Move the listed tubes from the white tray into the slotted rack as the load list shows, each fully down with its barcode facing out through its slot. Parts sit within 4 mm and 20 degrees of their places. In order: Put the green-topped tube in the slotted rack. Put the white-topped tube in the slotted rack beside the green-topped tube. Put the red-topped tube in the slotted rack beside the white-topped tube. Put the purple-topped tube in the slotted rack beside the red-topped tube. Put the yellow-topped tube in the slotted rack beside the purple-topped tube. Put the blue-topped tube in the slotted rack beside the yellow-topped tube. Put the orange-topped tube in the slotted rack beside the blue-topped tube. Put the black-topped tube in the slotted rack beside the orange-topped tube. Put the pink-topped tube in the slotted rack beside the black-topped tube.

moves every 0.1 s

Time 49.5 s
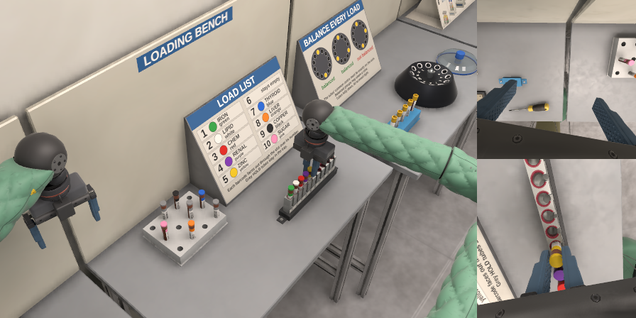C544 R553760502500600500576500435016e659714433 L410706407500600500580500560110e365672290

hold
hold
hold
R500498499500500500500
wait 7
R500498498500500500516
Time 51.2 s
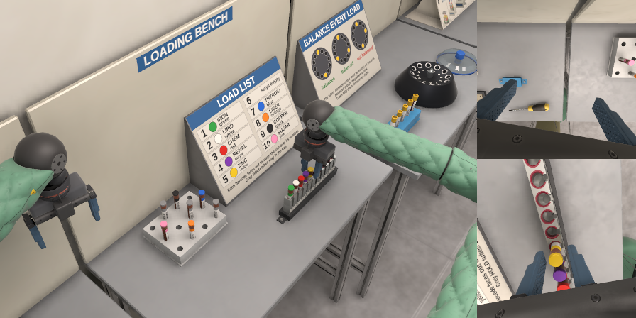C544 R553760502500600500576500435032e659714433 L410706407500600500580500560110e365672290

R497478498
R491473496500499500500
R482472494500495500500
R465478490500485500500
R451485486500475500500e461478521
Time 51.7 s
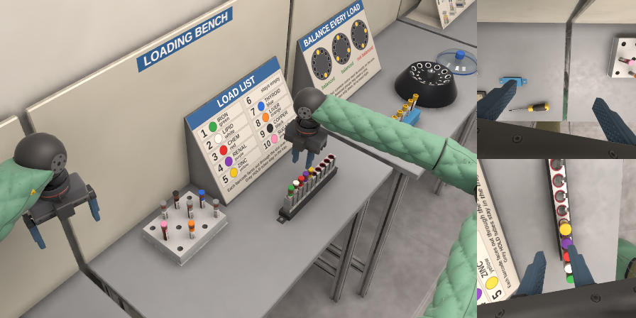C544 R542748500500600500585500447032e654709436 L410706407500600500580500560110e365672290

R440492484500467499500e455477523
R439495484500465500500e452481523
R437498483500463500500e449485523
R437498482500462501500e447487522
R438498483500462501500e446488520
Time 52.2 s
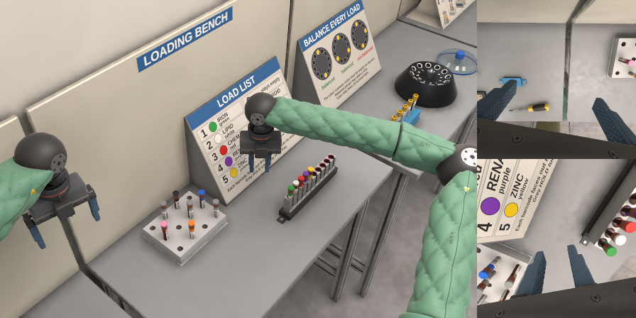C544 R511747492500600500600500508032e632700446 L410706407500600500580500560110e366672290

R437498483500462501500e443490519
R437498483500462500500e440492518
R438500483500464500500e441495516
R443504484500468500500e444497513
R451509486501475501500
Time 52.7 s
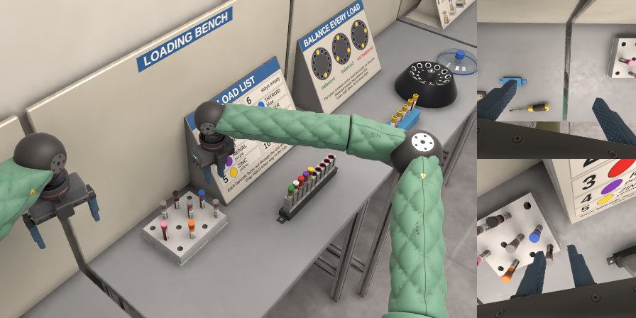C544 R480749484501600500576500565032e605695454 L410706407500600500580500560110e366672290

R467514490501486501500
R482516494500495501500
R494510497
hold
R500498499
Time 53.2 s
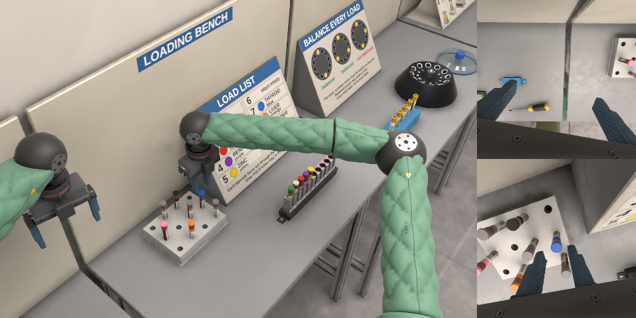C544 R473754482500600500570500571032e597697456 L410706407500600500580500560110e366672290

hold
R500500498
R500505498500499500500
R500511499500498500500
R500516499
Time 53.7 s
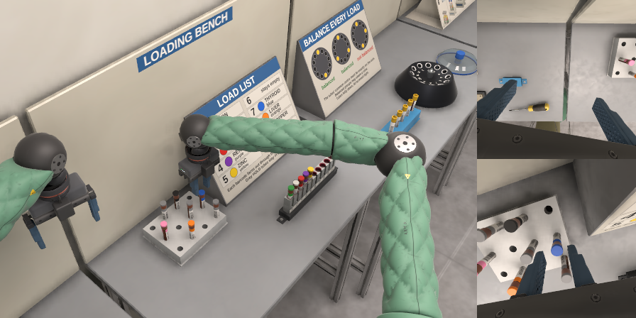C544 R473758482500600500569501572032e597698456 L410706407500600500580500560110e366672290

R500517498500499500500e492507503
R500515498
R500510498501499500475
R500505499
hold
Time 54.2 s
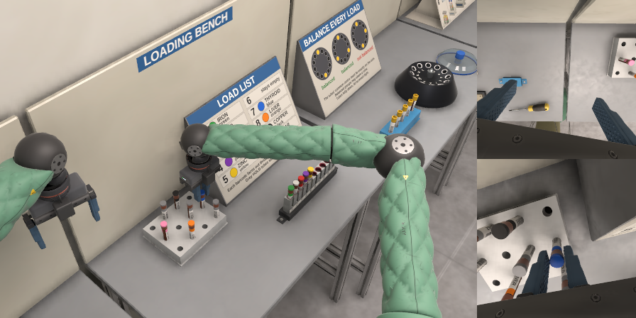C544 R473764482500600500568500573022e597700456 L410706407500600500580500560110e366672290

hold
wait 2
R500496498
R500487498
R500475499
R500462499
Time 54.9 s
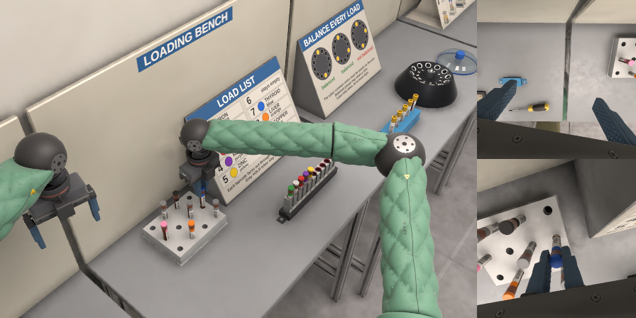C544 R473760482500600500568500573016e597699456 L410706407500600500580500560110e366672290

R500454499500502500500e491484497
R504450499500508500500e493482496
R509449501500514500500e497481495
R519457504500518500500e505486495
R528466508500520499500e513492495
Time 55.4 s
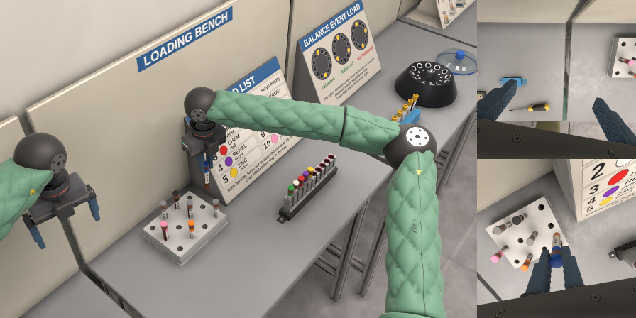C544 R478735484500600500582500557016e600690453 L410706407500600500580500560110e366671290

R540478512500523499500e524498494
R550485516500526500500e532502493
R558492518500529500500e538507492
R562496519500531500500e541511491
R562498519500531500500e540512490
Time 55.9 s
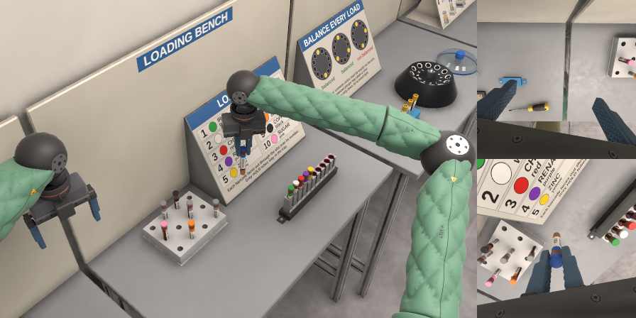C544 R502730492500600500599500517016e621691448 L410706407500600500580500560110e366672290

R563498519500531499500e539513489
R563499519500531499500e536514489
R561499519500531499500e533514488
R562498519500531500500e532514487
R562498519500530500500e530515487
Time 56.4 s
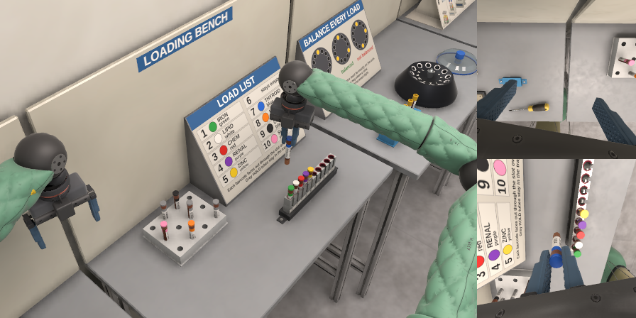C544 R538730504499600500590501457016e643698440 L410706407500600500580500560110e365672290

R561499519500527499500e527516488
R557501517500522499500e523514489
R544505513500513499500
R527507507
R512504503
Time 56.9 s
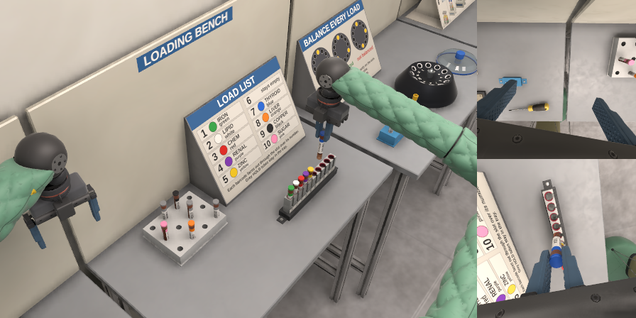C544 R561733512500600499576499435016e656706434 L410706407500600500580500560110e365672290

R503500500501500500500
hold
hold
hold
R500499499
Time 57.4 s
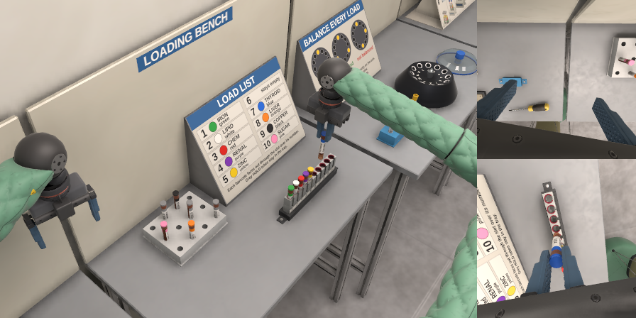C544 R561733512500600500576500435016e657706433 L410706407500600500580500560110e365672290

R500506499500501500500
R499514499
R499522498500502500500
R500525498500502500500
R500524498500502500500
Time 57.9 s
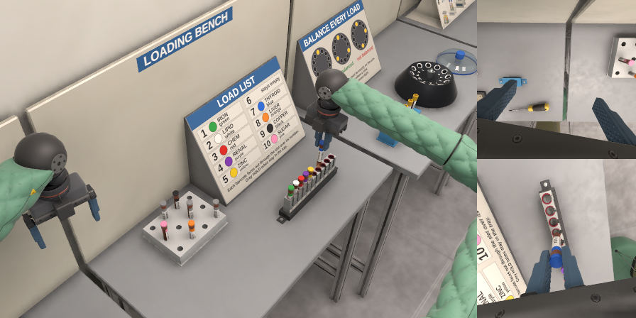C544 R561743512500600500574500433016e658709433 L410706407500600500580500560110e365672290

R501520499500502500500
R500521499
R500524498e497503503
R499526498e497503503
R499522498e497504503
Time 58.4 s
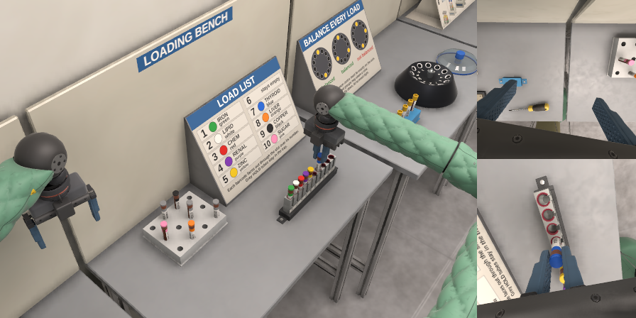C544 R561755512500600500573500432016e659713433 L410706407500600500580500560110e365672290

R500517498e497504503
R501511499e496501503
R500504499
hold
hold
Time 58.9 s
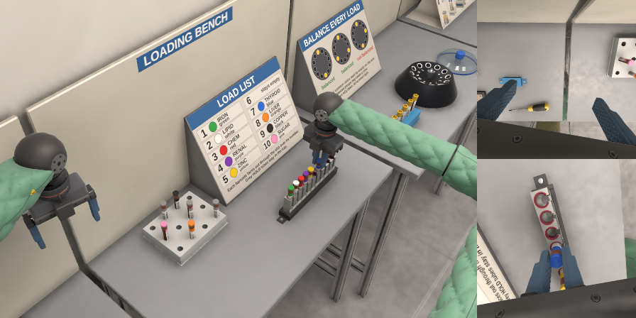C544 R561761512500600500573500432016e660714433 L410706407500600500580500560110e365672290

hold
R500499498500500500516
hold
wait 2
R500497499
R500487499
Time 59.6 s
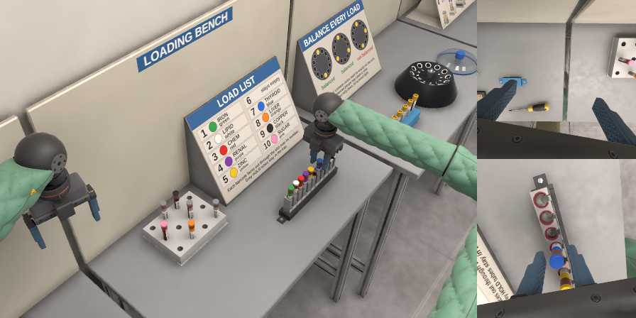C544 R561761512500600500573500432032e660714433 L410706407500600500580500560110e365672290

R499477498
R493470494
R485470489500499500500
R470477481500493500500
R457484473500488500500e477483513
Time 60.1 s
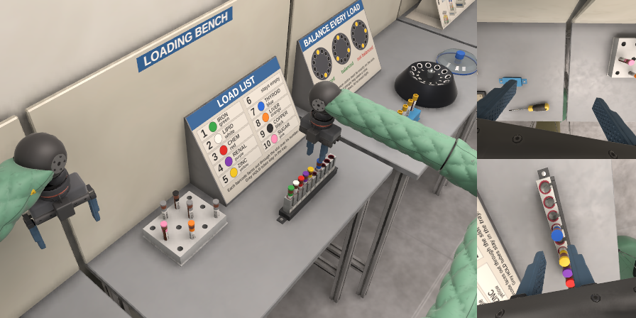C544 R555749508500600500575500434032e657710434 L410706407500600500580500560110e365672290

R448491468500483500500e472481515
R446494466500480500500e468483517
R446498465500479500500e467486517
R445499464500478501500e464484517
R445498464500478501500
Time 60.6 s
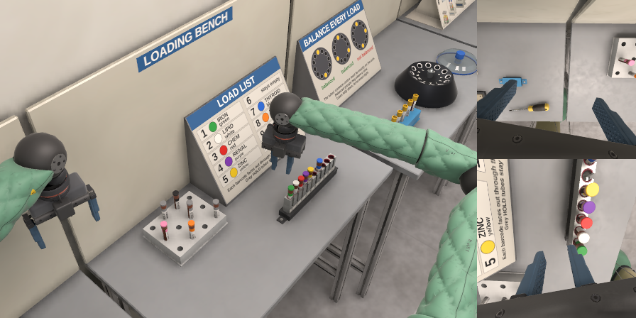C544 R530747493500600500592500460032e643702441 L410706407500600500580500560110e365672290

R446497465500479500500
R445498465500479500500e457487517
R445499465500479500500e453485516
R446498466500479501500e452487515
R446498465499479501500e450488514
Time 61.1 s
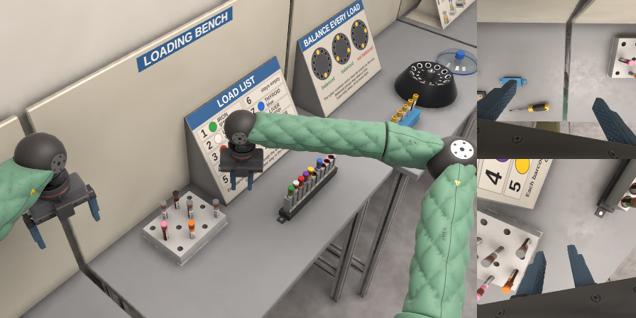C544 R499747474500600500600500502032e623694448 L410706407500600500580500560110e366672290

R446498465499479500500
R445499465500479500500
R448503467500482501500e447494510
R454509470500486501500
R468514478500492500500
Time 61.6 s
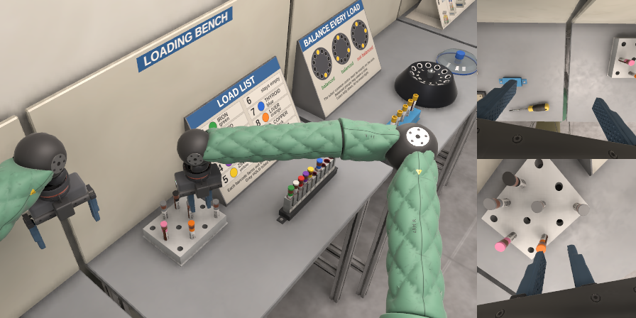C544 R472749457500600500594500535032e598689453 L410706407500600500580500560110e366672290

R483516488
R494510495500500501500
hold
hold
R500499499
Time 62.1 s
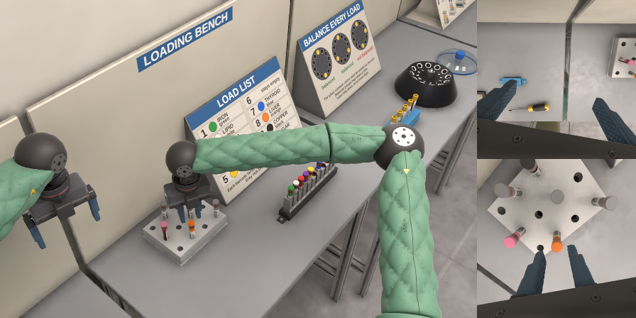C544 R467754454500600500593500537032e594691454 L410706407500600500580500560110e366672290

hold
hold
hold
hold
hold
R500505499
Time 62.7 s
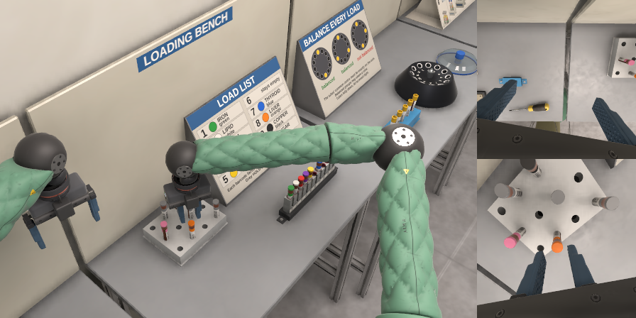C544 R467754454500600500593500537032e594691454 L410706407500600500580500560110e366672290

R500511499
R501516499
R501516499e493508503
R501516499e493507503
R500512499500499500475
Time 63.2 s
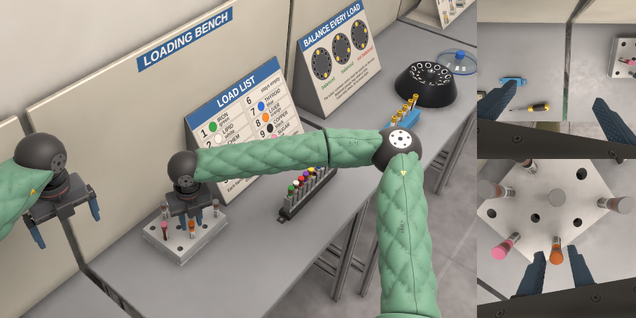C544 R467763454500600500593500537032e593694455 L410706407500600500580500560110e366672290

R500506499
hold
hold
R500498499
R500489499
R500478498
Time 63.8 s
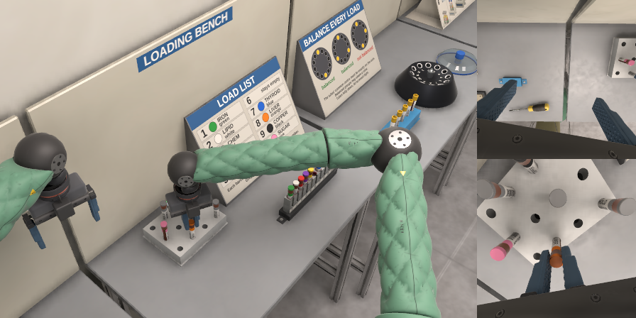C544 R467762455500600500593500538016e593694455 L410706407500600500580500560110e366672290

R500464498
R501457499e495485496
R503451500500495500500e497483495
R506450502500489500500e499486495
R513456507500484500500e506492496
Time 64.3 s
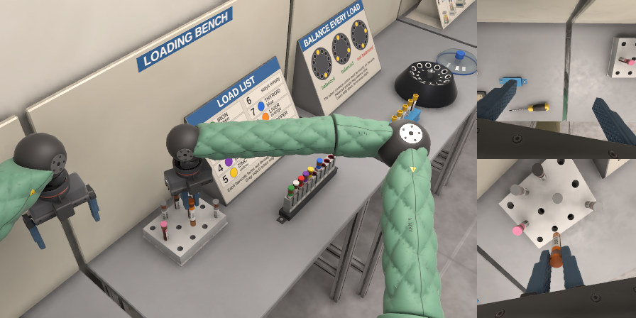C544 R469739455500600500588501547016e596686452 L410706407500600500580500560110e366672290

R521465513500480500500
R532475520500476500500
R541483525501473500500
R549491530501470499500e535517498
R554496532500467499500e537518496
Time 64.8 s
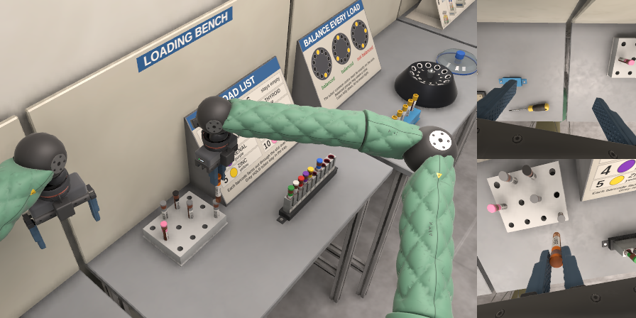C544 R488730468500600500557500582016e611690450 L410706407500600500580500560110e366672290

R554498533500467499500e537520495
R554499533500467500500e535520494
R553499532501466500500e533518493
R553498532501466500500e532518492
R555498533501466499500e529519492
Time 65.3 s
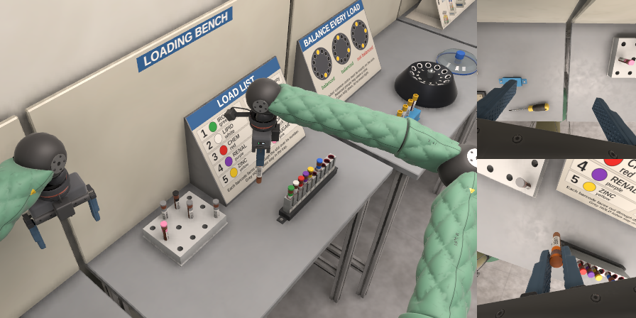C544 R514730484499600500506500600016e633699446 L410706407500600500580500560110e366672290

R554498532500467499500e525517492
R554499534500466499500e523516492
R554498533500465500500e522513491
R554499533501466500500e519513492
R554498532501467500500e516512493
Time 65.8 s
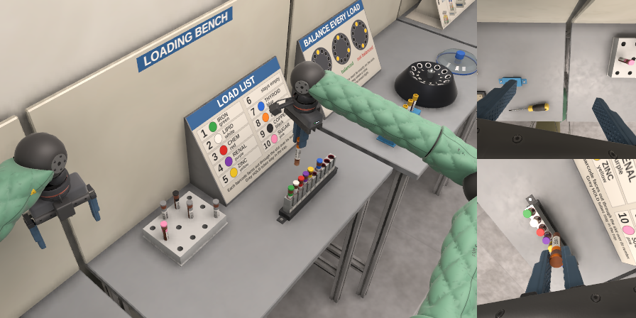C544 R545730504500600499443500582016e648707440 L410706407500600500580500560110e365672290

R552500531501473499500e514510493
R548501529501479500500e512509494
R537504523501488500500e507508497
R524507514500495499500e502504499
R511504506e497501502
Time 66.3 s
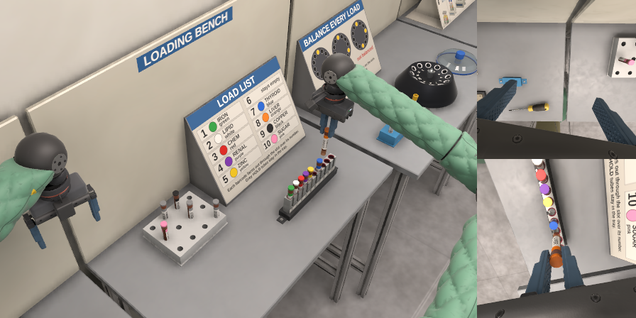C544 R564733516500600499424500565016e655712435 L410706407500600500580500560110e365672290

hold
R499498498501500500500
hold
R500499498
R500506499
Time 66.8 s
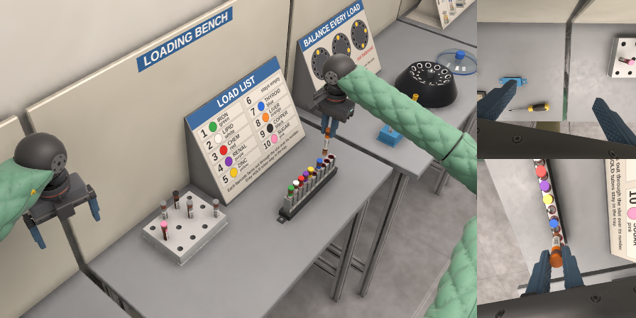C544 R565734517500600500424500565016e656712435 L410706407500600500580500560110e365672290

R500514499
R500522499
R500525499
R500524498
R499520498
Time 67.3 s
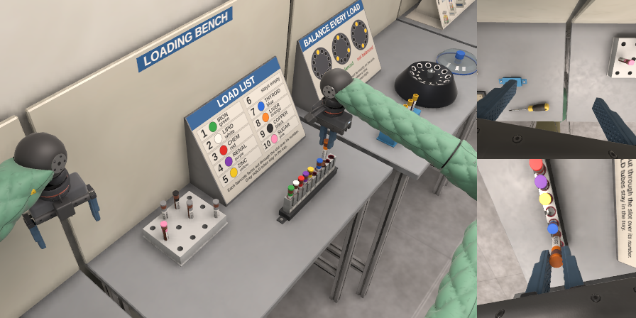C544 R565745517500600500424500565016e658716434 L410706407500600500580500560110e365672290

R499521498
R500523498
R500525499
R500523499e498503502
R500517499e496499503
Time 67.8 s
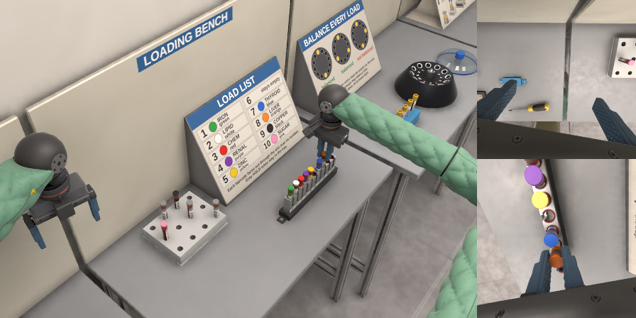C544 R565759517500600500424500565016e659719434 L410706407500600500580500560110e365672290

R500510498e496500503
R500504498
hold
hold
hold
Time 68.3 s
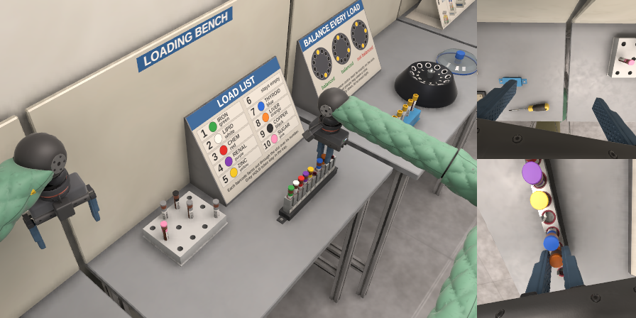C544 R565760517500600500424500565016e660720433 L410706407500600500580500560110e365672290

R500498499500500500500
hold
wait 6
R500498498500500500516
hold
hold
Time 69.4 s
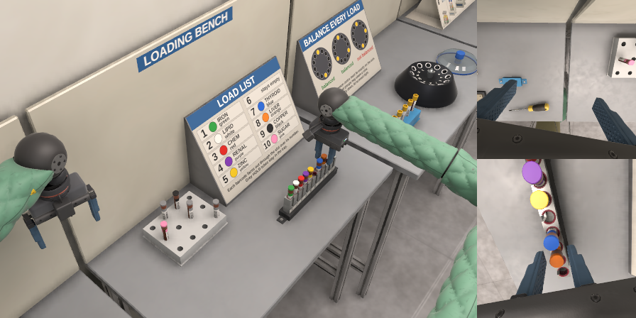C544 R565760517500600500424500565032e660720433 L410706407500600500580500560110e365672290

hold
R500495499
R499487499
R497477498
R489471495500501500500
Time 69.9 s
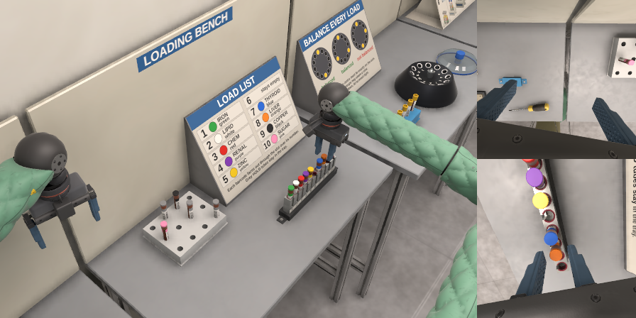C544 R564755517500600500424500565032e659719434 L410706407500600500580500560110e365672290

R478472491500504500500
R461479486500512500500
R447486483500520500500e468484519
R438493480500527500500e461482522
R437495479500531500500e458483522
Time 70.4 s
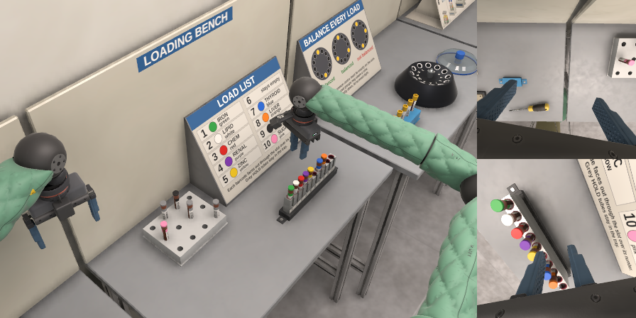C544 R540747509500600500449500586032e648712440 L410706407500600500580500560110e365672290

R436498478500533500500e455485522
R437498478500532500500
R437498478500532500500
R435498478500533501500e448487519
R435498478500533501500e446486517
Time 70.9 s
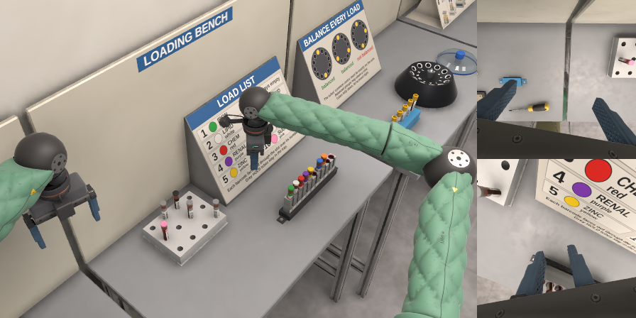C544 R510747500500600500499500600032e626705450 L410706407500600500580500560110e366672290

R435497478500533500500e444485515
R435498478500533500500e441488514
R435498479500533500500e439489512
R436499478500533501500e438491510
R437499478500531501500e438491507
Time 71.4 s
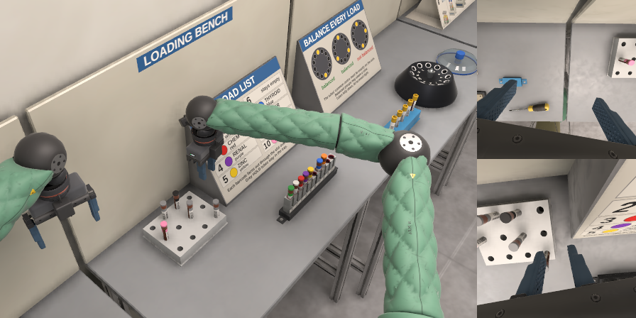C544 R473747488500600499559500581032e599697455 L410706407500600500580500560110e366672290

R440504480501526501500e440495505
R449508483501519500500e446498503
R464515487500511500500
R481516492500504501500
R493512496500501501500
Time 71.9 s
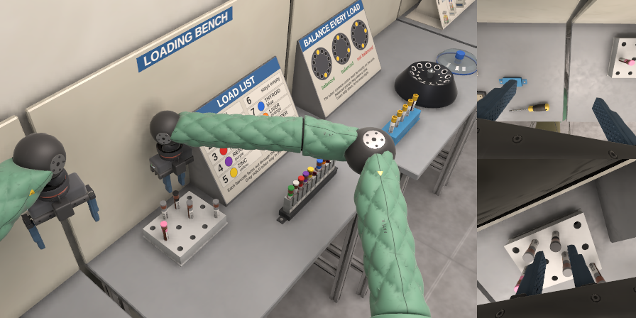C544 R454754482500600500577500564032e579695456 L410706407500600500580500560110e366672290

hold
hold
hold
hold
hold
R501498499
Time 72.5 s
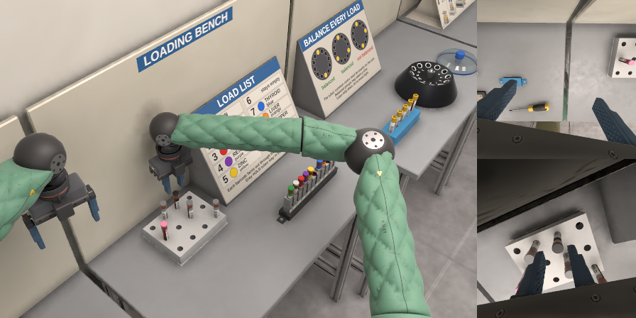C544 R454754482500600500576500565032e579696457 L410706407500600500580500560110e366672290

hold
hold
hold
R500504499
R500510499
